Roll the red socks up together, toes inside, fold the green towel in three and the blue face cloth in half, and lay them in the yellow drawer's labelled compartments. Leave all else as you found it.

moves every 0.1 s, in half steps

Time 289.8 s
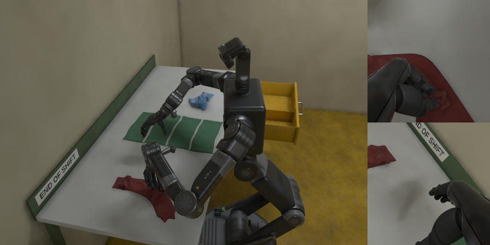C534 R448748597491600498403491480096t515488623i521606624m504606625r488606622l472604602e507702676 L458770519521584450532445423000t514467625i519451625m504452626r487453621l472451609e494732458

R502498500 L491522521479500493500t503476491i500510496m501505497r500499500l500499500e465496543
L496512512488500496500t502487495i501500499m500496499r500492501l499493501e475486518
L499504504t501500498i502487501m500487500r500488500l499482501e488488502
Lt501505499i501484501m500487500r500483501l500486500
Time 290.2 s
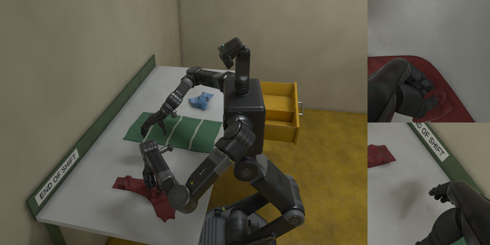C534 R448748597491600498402491480096t515488623i521606624m504606625r488606622l472604602e507702676 L457772521524579443530439427005t515464624i521444626m504444625r487444622l471440610e488731464

L502498500t500509500i501483500m500485500r500489500
L499498504t500507501i500492499m500492500r500493500l501495499e496492497
L496498514506500503500t500502500i500499499m500497500e494492501
L490498527512500504500t500502500i500500499m500498500r500497500l501495500e495498507
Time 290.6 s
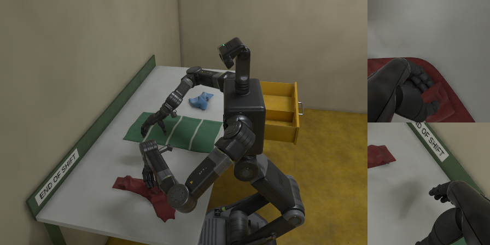C534 R448748597491600498402491480096t515488623i521606624m504606625r488606622l472604602e507702676 L456772523523581445531441426023t515472624i521434625m504434625r487435622l472433609e487730464

L488494539517500507500i500499500r500497500
L485486542521500509500i500499500
L488468535526500512500t500505500i500495500m500495500r500495500l500495500
L496450515532500513500t500510500i500490500m500490500r500490500l500490500
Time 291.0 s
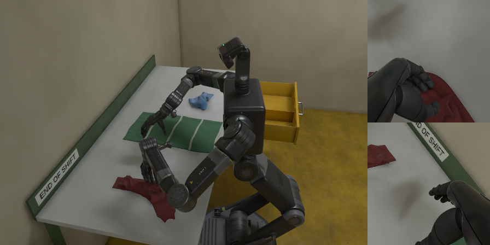C534 R448748597491600498402491480096t515488623i521606624m504606625r488606622l472604602e507702676 L453768532517590459534456417030t515475624i521431625m504431625r487430622l473428610e487731465

L503438494534500514500t500514500i500487500m500487500r500488500l500487500
L512440474534500514500r500490500l500491500
L523454447530500513500t500499500i500502500m500502500r500501500l500502500
L533472422527500510500m500505500
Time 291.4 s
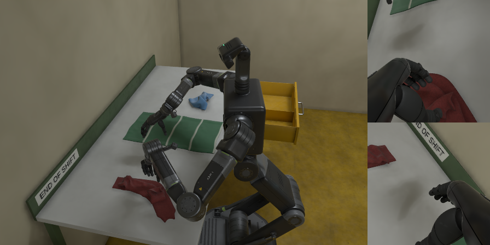C534 R448748597491600498402491480096t515488623i521606624m504606625r488606622l472604602e507702676 L455758525507598481538480410047t515485624i521422625m504422625r487422622l473420610e496728452

L540486403523500508500
L545494394523500508500
L546498392521500507500
L542498399519500507500
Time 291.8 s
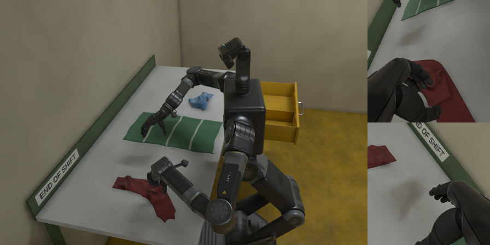C534 R448748596491600498402491480096t515488623i521606624m504606625r488606622l472604602e507702676 L464757504501600497538497408040t515481624i521426625m504425625r487425622l473423610e521714429

L536496415515500506500
L526496439512500504500
L514498464508500503500
hold
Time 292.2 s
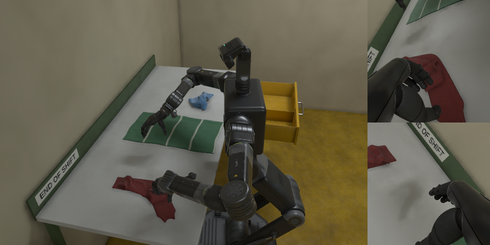C534 R449748596491600498402491480096t515488623i521606624m504606625r488606622l472604602e507702676 L469757493497600505538505408040t515481624i521426625m504425625r487425622l473423610e533686421

hold
hold
L500498500
hold
